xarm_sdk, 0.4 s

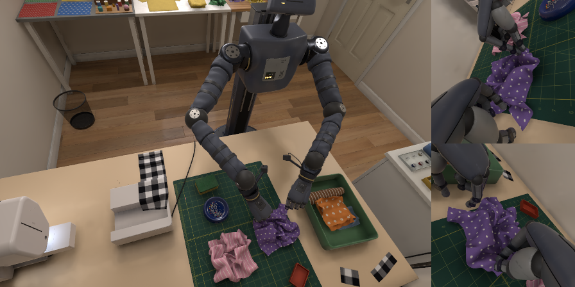R 674 -253 803, -4 6 -100, 88 47 0, 0, tips 14 40 126, 17 51 126, 6 45 63, -10 43 56, -22 42 51. L 671 -106 801, 18 4 -98, -63 78 -8, 20, tips 15 -22 124, 16 -71 126, 6 -44 74, -10 -41 65, -21 -39 59. Base. Camera 874 -573 1677, -54 23 -81, 28 96 8
right.set_servo_cartesian([673.9, -253.2, 803.4, -179.8, -4.1, 118.3])
right.set_gripper_position(0)
right.move_thumb(13.7, 39.6, 125.8)
right.move_index(16.6, 51.0, 125.5)
right.move_middle(6.4, 44.8, 62.7)
right.move_ring(-10.0, 43.0, 55.8)
right.move_little(-21.8, 41.7, 51.1)
left.set_servo_cartesian([670.9, -105.7, 801.1, -175.1, 9.2, -140.3])
left.set_gripper_position(175)
left.move_thumb(14.5, -22.5, 124.4)
left.move_index(15.8, -71.1, 126.1)
left.move_middle(6.3, -43.5, 74.2)
left.move_ring(-9.8, -40.9, 65.1)
left.move_little(-20.9, -38.6, 59.5)
base.move(0.0, 0.0, 0.0)

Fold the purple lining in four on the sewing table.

right.set_servo_cartesian([673.9, -253.3, 803.4, -179.8, -4.1, 118.3])
right.move_thumb(18.1, 68.6, 114.1)
right.move_index(21.7, 26.2, 113.5)
right.move_middle(6.4, 44.6, 63.4)
right.move_ring(-10.1, 43.2, 55.6)
right.move_little(-21.4, 41.7, 51.1)
left.set_servo_cartesian([675.9, -108.4, 798.6, -175.2, 5.4, -129.0])
left.set_gripper_position(167)
left.move_thumb(13.9, -22.9, 124.4)
left.move_index(14.8, -71.1, 126.1)
left.move_middle(6.3, -43.6, 73.5)
left.move_ring(-9.8, -40.1, 65.5)
left.move_little(-20.6, -38.7, 59.6)
